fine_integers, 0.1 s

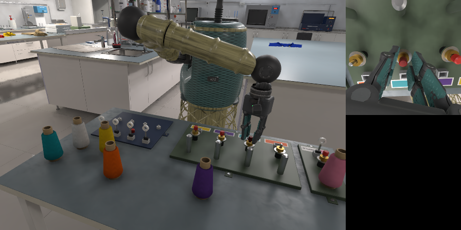R 682 127 79, 0 0 -100, -53 -85 0, 26. Camera 1363 -63 455, -90 -12 -43, -14 99 3
68152,12709,7891,-30197,8635,-23,2637

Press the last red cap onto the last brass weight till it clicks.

68083,12380,9670,-30214,8567,-22,2639
